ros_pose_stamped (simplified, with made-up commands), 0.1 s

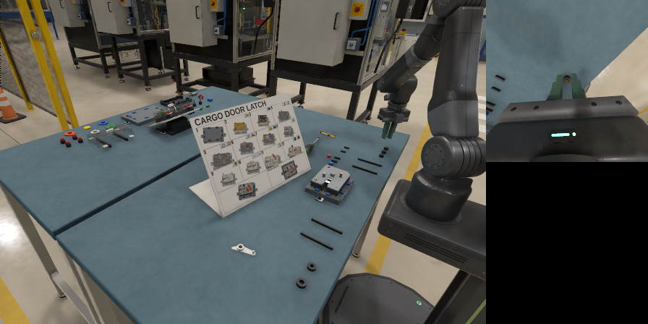R 279 -353 56, 0 0 -100, -74 -67 0, 16. Base. Camera 141 887 553, 51 -69 -52, -80 -60 2
pose: {position: {x: 0.2789, y: -0.3533, z: 0.0557}, orientation: {x: -0.914, y: 0.405, z: 0.003, w: 0.001}}
gripper: {position: 0.0155}
base: {forward: 0.0000, left: 0.0000, turn_left: 0.000}

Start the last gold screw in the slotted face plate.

pose: {position: {x: 0.2792, y: -0.3527, z: 0.0548}, orientation: {x: -0.914, y: 0.406, z: 0.002, w: 0.000}}
base: {forward: 0.0001, left: -0.0001, turn_left: 0.000}
